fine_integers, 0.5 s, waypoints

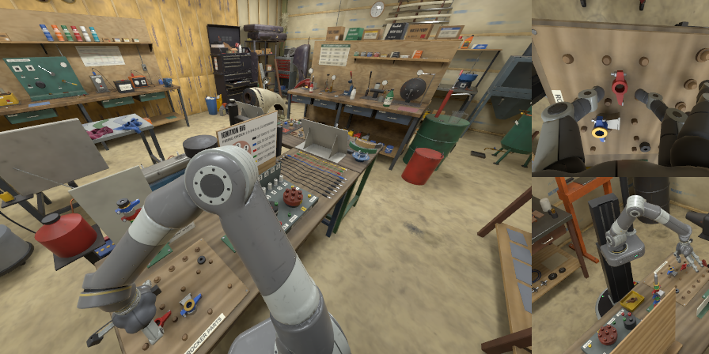R 335 380 51, 3 1 -100, 92 38 3, 53, tips 0 -40 176, 30 125 157, 0 36 178, -30 124 157. Camera 20 121 770, 73 -33 -60, -41 -91 0
33531,37970,5121,17356,25916,381,5255,0,-3991,17584,3034,12453,15676,0,3594,17786,-3034,12404,15718

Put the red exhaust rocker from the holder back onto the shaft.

33574,38050,2594,17167,25951,343,3586,0,-3102,17589,3034,12414,15688,0,2792,17815,-3034,12398,15704
